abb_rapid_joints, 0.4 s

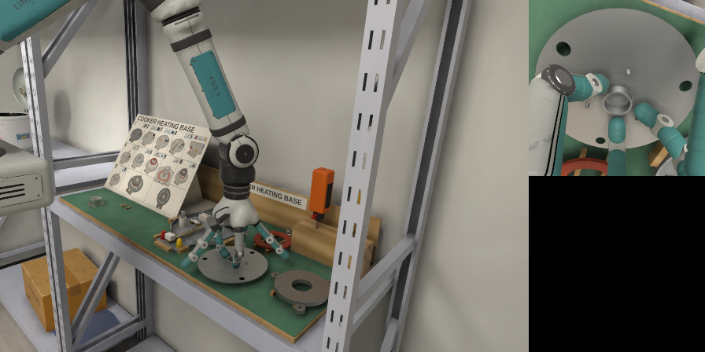R joints 28 42 112 -1 26 -80, 484 -222 44, -1 0 -100, 60 80 -1, 36, tips 0 -26 146, 109 -35 133, 15 21 146, -15 21 146, -113 -36 129. Torso joints 839. Base. Camera -56 -703 451, 77 58 -28, 62 -78 6
MoveAbsJ [27.5,42.0,111.9,-0.6,26.3,-80.2], vmax, fine, tool0;
g_MoveTo 36.2;
Set_thumb [0.0,-26.2,146.4];
Set_index [109.2,-35.4,132.6];
Set_middle [15.3,21.3,146.1];
Set_ring [-15.1,20.9,146.2];
Set_little [-113.0,-36.4,129.2];
Set_torso [839.0];
Set_base [0.0,0.0,0.0];

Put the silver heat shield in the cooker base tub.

MoveAbsJ [27.5,42.3,111.9,-0.6,25.9,-80.2], vmax, fine, tool0;
g_MoveTo 28.8;
Set_thumb [0.0,-21.5,146.4];
Set_index [112.5,-36.4,128.5];
Set_middle [13.2,18.3,146.1];
Set_ring [-13.1,17.9,146.1];
Set_little [-112.8,-36.8,129.3];
